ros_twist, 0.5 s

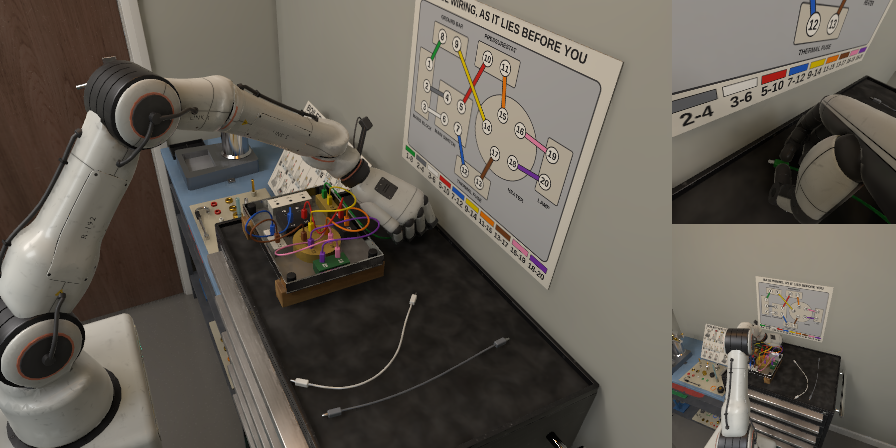R 792 151 6, 38 18 -91, 49 -87 3, 0, tips 25 53 153, 26 79 156, 9 62 97, -14 57 86, -30 57 77. Base. Camera 238 -651 740, 34 72 -60, 91 -42 0

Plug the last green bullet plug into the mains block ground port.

twist: {linear: {x: -0.001, y: 0.001, z: 0.041}, angular: {x: 0.00, y: 0.00, z: 0.00}}
gripper: {position: 0.000}
thumb: {thumb_x: -0.001, thumb_y: -0.004, thumb_z: 0.002}
index: {index_x: -0.001, index_y: 0.003, index_z: 0.004}
middle: {middle_x: 0.000, middle_y: 0.000, middle_z: -0.003}
ring: {ring_x: -0.002, ring_y: 0.003, ring_z: -0.003}
little: {little_x: -0.003, little_y: 0.002, little_z: -0.001}
cmd_vel: {linear: {x: 0.000, y: 0.000}, angular: {z: 0.000}}
